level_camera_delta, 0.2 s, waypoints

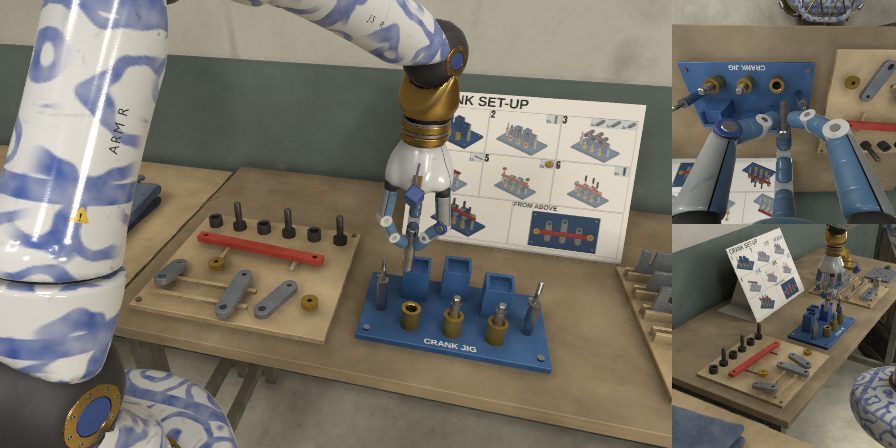R 108 375 544, -2 100 0, -73 -1 69, 11, tips 0 -13 146, 11 6 146, -12 7 146. Base. Camera 537, 0 54 84, 100 0 0

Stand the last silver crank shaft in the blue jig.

R512542491499500499489t500507496i490493494m511494494 B500500500
